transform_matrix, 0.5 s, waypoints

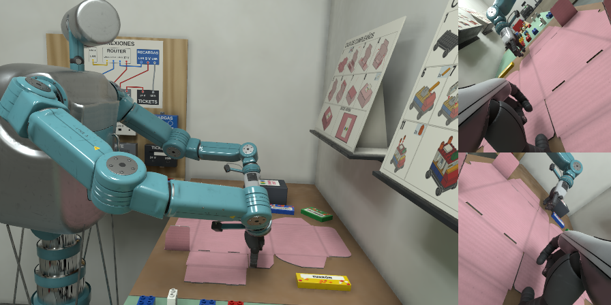R 594 -171 18, 9 11 -99, 15 98 12, 27, tips 16 18 107, 16 76 108, 6 44 74. L 595 169 17, 8 -11 -99, -14 98 -12, 27, tips 17 -18 107, 16 -76 107, 6 -44 74. Base. Camera 532 -1022 450, -2 98 -19, 100 3 4
right matrix: -0.985 0.147 0.092 0.594 0.157 0.981 0.111 -0.171 -0.074 0.124 -0.990 0.018; gripper: 0.027; thumb: 0.016 0.018 0.107; index: 0.016 0.076 0.108; middle: 0.006 0.044 0.074
left matrix: -0.986 -0.143 0.080 0.595 -0.151 0.982 -0.109 0.169 -0.063 -0.119 -0.991 0.017; gripper: 0.027; thumb: 0.017 -0.018 0.107; index: 0.016 -0.076 0.107; middle: 0.006 -0.044 0.074
base: 0.000 0.000 0.000

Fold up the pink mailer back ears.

right matrix: -0.979 0.170 0.109 0.606 0.180 0.980 0.088 -0.175 -0.092 0.106 -0.990 0.006; thumb: 0.016 0.017 0.107; middle: 0.006 0.044 0.075
left matrix: -0.982 -0.163 0.098 0.606 -0.172 0.981 -0.088 0.172 -0.082 -0.103 -0.991 0.005; index: 0.016 -0.075 0.107; middle: 0.006 -0.043 0.074
